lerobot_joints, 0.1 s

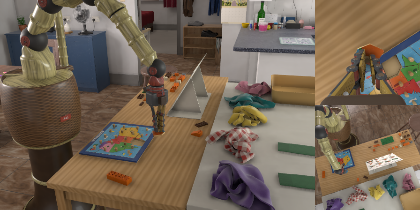R joints -16 37 34 72 0 37 28, 650 183 84, 0 0 -100, -20 -98 0, 9. Torso joints 307. Base. Camera 1470 -808 725, -59 71 -38, 78 63 -3
{"j1.pos": -16.5, "j2.pos": 36.6, "j3.pos": 34.1, "j4.pos": 72.3, "j5.pos": -0.3, "j6.pos": 36.6, "j7.pos": 28.3, "grip.pos": 7, "t1.pos": 306.6, "forward.pos": 0.0, "left.pos": 0.0, "turn_left.pos": 0.0}

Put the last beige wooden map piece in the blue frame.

{"j1.pos": -15.7, "j2.pos": 34.3, "j3.pos": 35.5, "j4.pos": 75.1, "j5.pos": -0.3, "j6.pos": 35.0, "j7.pos": 53.0, "grip.pos": 0, "t1.pos": 306.6, "forward.pos": 0.1, "left.pos": -0.2, "turn_left.pos": 0.0}
